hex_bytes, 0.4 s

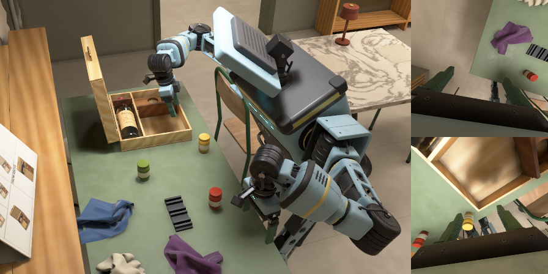R -87 1043 1495, 27 96 -3, 10 0 99, 76. L 167 908 786, 0 100 0, -43 0 90, 110. Base. Camera 1192, 2 62 78, 100 -3 0

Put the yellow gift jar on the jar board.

5255BE9806FC6D052B57C800800800800800800000800800800
